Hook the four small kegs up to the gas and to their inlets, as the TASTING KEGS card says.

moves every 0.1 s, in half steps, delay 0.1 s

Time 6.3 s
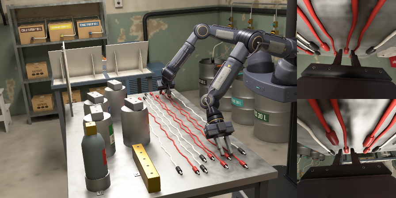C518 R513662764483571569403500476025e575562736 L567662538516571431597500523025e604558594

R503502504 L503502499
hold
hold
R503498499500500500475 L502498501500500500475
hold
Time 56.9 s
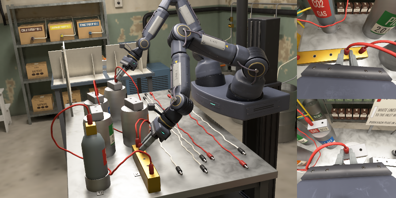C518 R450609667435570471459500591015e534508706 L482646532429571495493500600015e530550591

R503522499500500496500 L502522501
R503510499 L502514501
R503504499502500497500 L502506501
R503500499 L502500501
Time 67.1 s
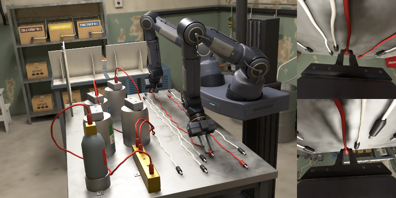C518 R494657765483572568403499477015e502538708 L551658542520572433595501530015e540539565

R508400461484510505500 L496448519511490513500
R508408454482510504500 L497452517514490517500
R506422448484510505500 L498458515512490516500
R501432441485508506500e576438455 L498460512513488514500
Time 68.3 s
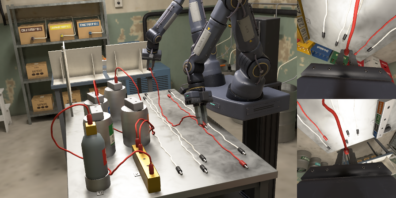C518 R494611724484590541401484498015e558503711 L545630549507590458582519554015e578510559

R498446402481512505500 L477454492514488519500
R499458399481512505500 L477456492514488517500
R499468392481510505500 L475454491514488517500
R501480388481510505500 L477454492514488517500
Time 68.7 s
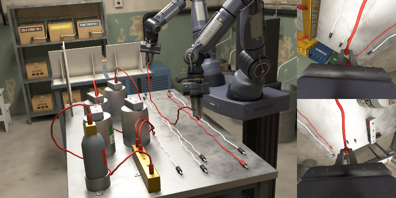C518 R494599704484594530402481508015e563504717 L539621547498595468575523563015e592507558

R500484385481510505500 L477454492515488518500
R501484384478512506500 L474454490514488519500
R501484384478510506500 L471460486514486519500
R500484385481510505500 L469466485514486517500
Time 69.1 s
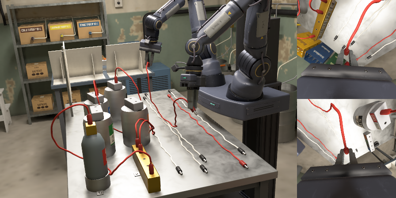C518 R493596680482597518404479518015e559503712 L534611545488597477566525571015e601505559

R499484383481510505500 L462474481514488517500
R500484385481510505500 L459482479514488517500
R500484385478510506500 L455484477514488519500
R500482385478510506500 L455484477514488519500
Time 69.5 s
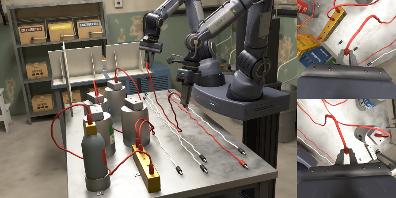C518 R493593656479598506406478527015e554501703 L526606541478597485556524579015e603505558

R502482386478510506500 L454486476513488519500
R501484388481510505500e488496440 L453486478514488517500
R501484388481510505500e491496435 L454486479514488517500
R501482388481510505500 L454484476514488519500
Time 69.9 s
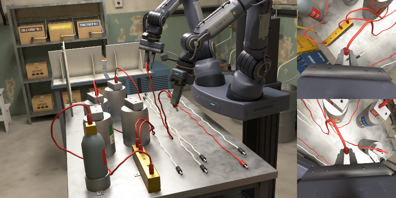C518 R493589631475597494410479537015e550500692 L516603536467594493545522586015e600507555

R500482385478508506500 L454486476514488519500
R499482387478508506500 L454484476514488517500
R501482388479510504500 L454484476514488517500
R499482392481510505500 L455484477514488519500
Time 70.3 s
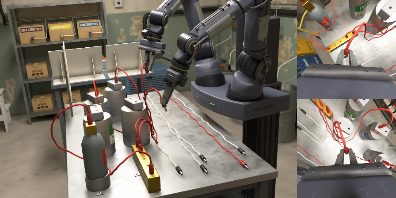C518 R492586607470594482413481546015e548501679 L505600531456590499535518592015e597509551

R491482394480510507500 L455484477514488519500
R479482403480508507500 L454484476514488517500
R455482420478508506500 L453484478514488517500
R433484435478510506500 L453484478513486519500
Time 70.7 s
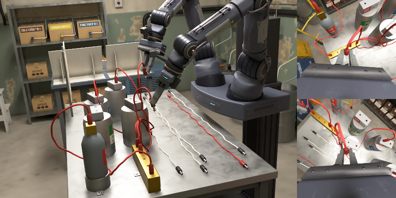C518 R490582584465590473418485555015e546503665 L495597525445583504524512596015e594513546

R412486448478510506500 L454482476513486519500
R400486458481510505500 L457488478514488517500
R394486461481510505500 L464506482512490516500
R394488461480510507500 L476530486509492512500
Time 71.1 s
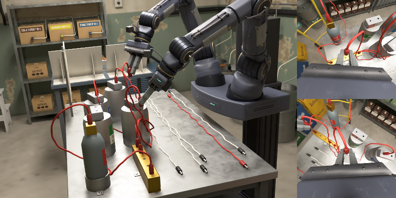C518 R472580571459584463423490562015e539509656 L485595520435575506514504599015e591517541

R394494464477510508500 L491560492505496507500
R399504468478510506500 L502582501502498505500
R411526475483508506500 L510602506
R432548482485506506500 L515606506
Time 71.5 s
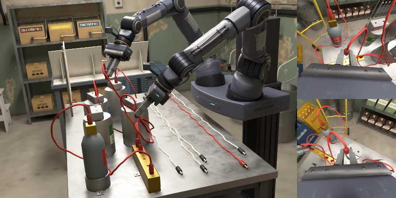C518 R450579563453576455428497569015e527519649 L482606518430571507510500599015e588524533

R457570492491506504500 L517606507
R476580498495504502500 L512598507500500500500
R492576502 L510582506
R500564504 L507566504
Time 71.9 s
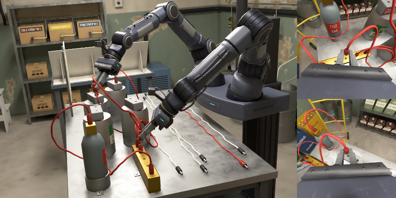C518 R439592560450572452431500572015e520527644 L485628518429570507510500599015e586537524

R503542504 L505540503
R503524504 L503522504
hold
hold
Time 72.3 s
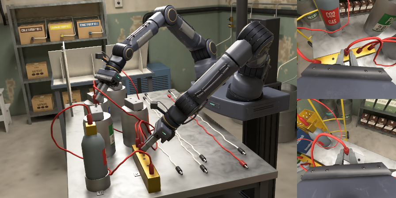C518 R439602560449571451431500572015e518530642 L486639518429571507510500599015e586545519

L501498503
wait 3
R502498505 L500496504
R501498507
hold
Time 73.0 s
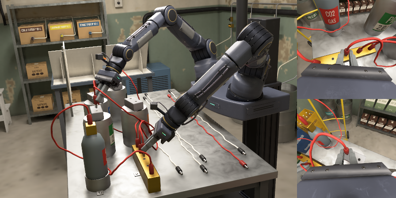C518 R439603560450571451431500572015e518531642 L485639519429571507510500599015e585545519

hold
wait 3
R502500501499500502500 L503500504
R503504499 L503504504
R503506499 L501506503
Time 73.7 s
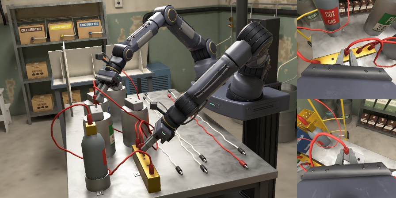C518 R439603560449571451431500572015e518530642 L485639519429571507510500599015e585545519

R502508501 L502506501
R501508503 L502506501
R500508504 L501506503
R500506504 L501506503
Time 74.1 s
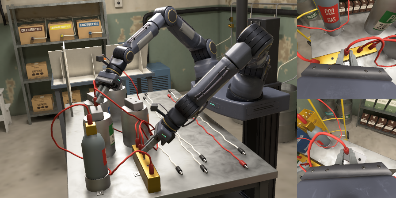C518 R439605560449571451431500572015e518531641 L486641519430571507510500599015e585547518

R503508504 L501508503
R503508504 L501508503
R501508503 L501508503
R501508503 L501506503
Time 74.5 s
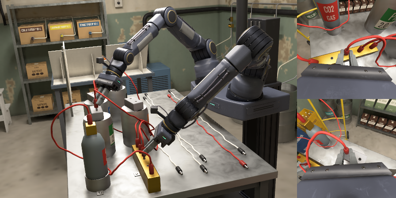C518 R439607560449571451431500572015e518532641 L485643519429571507510500599015e585549518

R503508504 L501508503501500498500
R501508503
hold
hold
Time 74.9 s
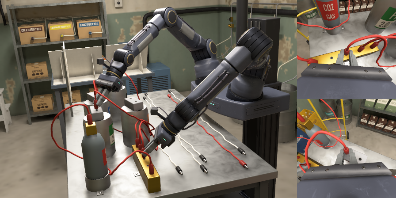C518 R439608560449570451431500572015e518532641 L485644519430571507510500599015e585550518

hold
R503510504 L501506503
R503518504 L501512503
R501524503501500498500 L501518503
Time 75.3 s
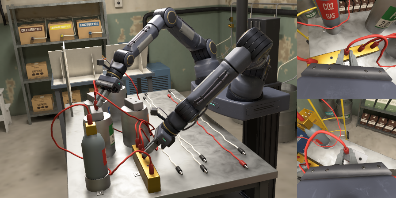C518 R439609560449570451431500572015e517533641 L485645519430571507510500600015e584550517

R501528503 L503522504501500498500
R501534503503500495500 L501526503
R501532503 L501524503
R503520504 L501514503
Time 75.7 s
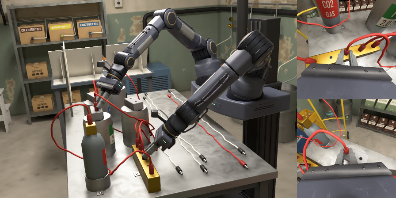C518 R439610560448570450431500572015e517534640 L486646519429570507510500600015e584552516

R503508504504500497500 L501504503
R503500504 L501500503
R503496504 L501496503
R503496504501500498500 L501496503500500500500
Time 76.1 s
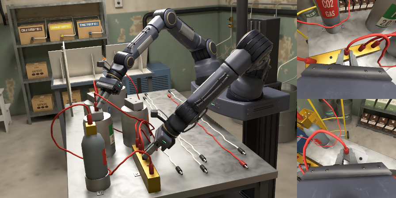C518 R439610560449570451431500572015e517534640 L485646519430571507510500599015e584552517

hold
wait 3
R503496504500500500514 L501496503500500500515
R503496504500500500510 L501496503500500500510
hold
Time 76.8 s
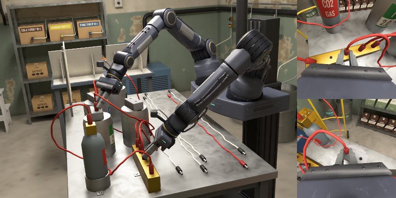C518 R439610560449571451431500572015e517533640 L485646519430571507510499599015e584551517

hold
hold
hold
R504498505 L506498501
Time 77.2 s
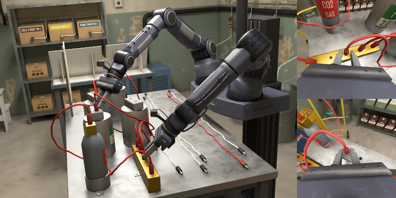C518 R439610560449571451431500572025e517533640 L485646519430571507510499599025e584551517

R509494512 L515494502
R523486520502498501500 L528488500498502499500
R542480531505496498500 L539482499496504495500
R563468535511492497500 L547474499491506491500
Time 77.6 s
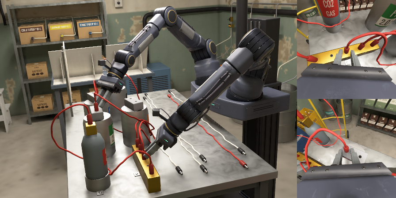C518 R441609562449571451430499572025e519530642 L488645518430571508510500599025e587550517

R578458537518490496500 L551468499490508485500
R588456540524486495500 L549464498486512481500
R587462544529484493500 L545462498483514477500
R575474558532484493500 L544462499483516477500
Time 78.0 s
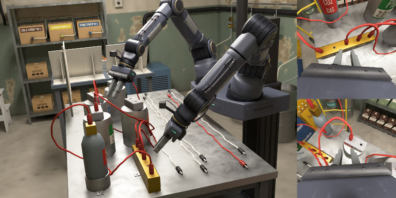C518 R456601569454577456425493566025e528519648 L498639517438578506517506598025e589537523

R561488575532484493500 L545464498483516477500
R547504595531484494500 L548470500481514476500
R535516609529482493500 L550478505481514476500
R527522619532482493500 L555488508482516474500
